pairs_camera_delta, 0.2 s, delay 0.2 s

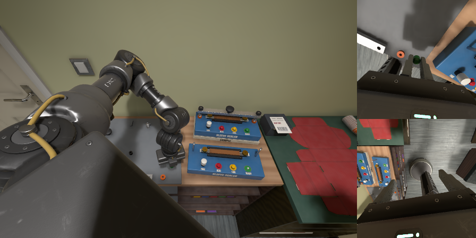R 427 163 162, 0 66 75, 23 73 -64, 110. L -31 207 708, 0 66 75, 96 -21 18, 19. Head 40 49. Camera 1594, 0 -66 -75

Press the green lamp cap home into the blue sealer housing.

R: position x=+2 y=+0 z=+1 rotation rx=+0.0 ry=-0.1 rz=+0.1 | L: position x=+97 y=-25 z=-31 rotation rx=+0.0 ry=+11.0 rz=+12.6 grip=-6
